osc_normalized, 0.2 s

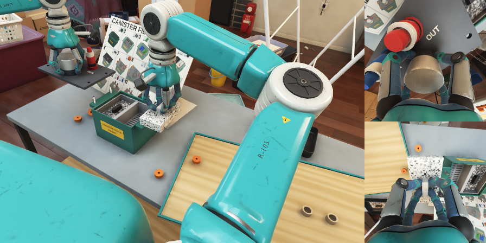R 448 -77 201, -1 0 -100, 78 62 -1, 15, tips 0 -15 122, 14 0 122, 0 14 122, -15 0 122. L 520 268 196, 0 1 -100, -17 -99 -1, 52, tips 0 31 122, 33 0 122, 0 -33 122, -32 0 122. Base. Camera -12 -280 566, 74 23 -63, 35 -94 6

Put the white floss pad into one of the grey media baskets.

[0.141, 0.310, -0.006, -0.001, 0.000, -0.036, 0.99, 0.000, 0.000, 0.000, 0.000, 0.000, 0.000, 0.000, 0.000, 0.000, 0.000, 0.000, 0.000, 0.000, 0.000, 0.000, 0.000, 0.000, 0.000, 0.42, 0.000, 0.000, 0.000, 0.000, 0.000, 0.000, 0.000, 0.000, 0.000, 0.000, 0.000, 0.006, 0.000, 0.000, 0.000]
